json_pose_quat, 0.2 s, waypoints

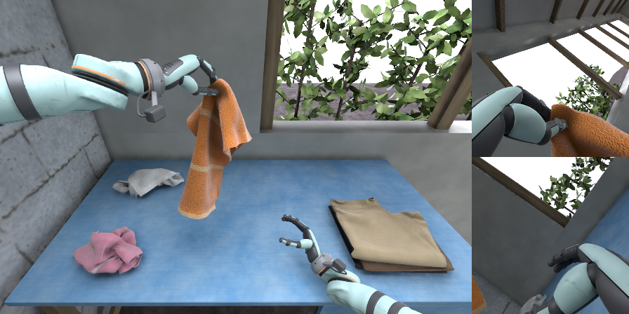R 538 -144 942, 27 93 26, 96 -28 0, 70, tips 13 -2 104, 18 81 105, 3 81 105. L 568 49 1345, 51 -54 -67, -47 48 -74, 0, tips 23 -37 103, 17 -49 106, 7 -43 103. Base. Head 0 32. Camera 105 0 1489, 83 0 -56, 0 -100 0
{"right": {"position": [0.538, -0.144, 0.942], "rotation": [0.476, -0.489, -0.365, -0.633], "gripper": 0.070, "thumb": [0.013, -0.002, 0.104], "index": [0.018, 0.081, 0.105], "middle": [0.003, 0.081, 0.105]}, "left": {"position": [0.568, 0.049, 1.345], "rotation": [0.151, -0.341, 0.848, -0.377], "gripper": 0.000, "thumb": [0.023, -0.037, 0.103], "index": [0.017, -0.049, 0.106], "middle": [0.007, -0.043, 0.103]}, "base": [0.000, 0.000, 0.000], "head": [0.001, 0.550]}

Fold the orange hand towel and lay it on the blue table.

{"right": {"position": [0.535, -0.152, 0.947], "rotation": [0.498, -0.476, -0.382, -0.616], "middle": [0.004, 0.081, 0.105]}, "left": {"position": [0.564, 0.042, 1.346], "rotation": [0.134, -0.304, 0.862, -0.383], "thumb": [0.020, -0.071, 0.079], "index": [0.016, -0.018, 0.088], "middle": [0.004, -0.033, 0.097]}, "head": [0.003, 0.551]}
